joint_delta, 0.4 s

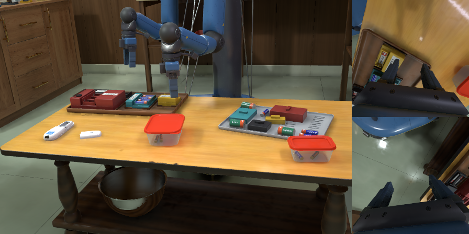R joints -24 -3 122 0 -112 31, 390 -78 107, 11 5 -99, 12 99 6, 94. L joints 27 1 112 0 -112 -51, 393 373 75, 0 0 -100, 41 91 0, 58. Torso joints 358. Base. Camera 1023 1619 505, -42 -83 -36, -88 47 -6

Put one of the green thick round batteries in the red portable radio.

R500500500499500500500 L708458535496501480500 B500500500
